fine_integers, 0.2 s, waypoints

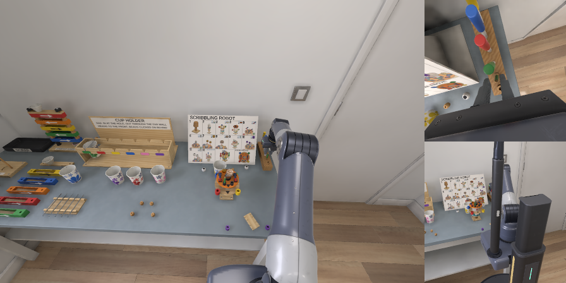R 730 -145 860, 20 -1 -98, 1 -100 1, 22. Base. Camera 27 157 1528, 76 3 -65, 5 -100 0
73028,-14542,86022,31149,218,3086,2227,0,0,0

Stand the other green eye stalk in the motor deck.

73031,-14579,84495,31148,216,3101,2227,56,-29,8
